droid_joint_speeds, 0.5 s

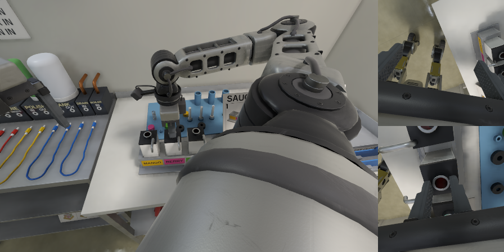R joints 95 90 -104 132 -96 83 5, 296 -343 171, 0 0 -100, 60 -80 0, 27. L joints 117 -1 -99 80 -62 86 -102, 396 -78 335, 0 0 -100, 0 -100 0, 110. Torso joints 466. Base. Head -61 46. Camera 80 -70 541, 34 -61 -72, -87 -49 0

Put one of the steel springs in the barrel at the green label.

[-0.04, -0.22, 0.07, -0.58, 0.10, -0.03, -0.36, 0.76, 0.00, 0.00, 0.00, 0.00, 0.00, 0.00, 0.00, 0.00, 0.000, 0.000, 0.000, 0.000, 0.00, 0.00]
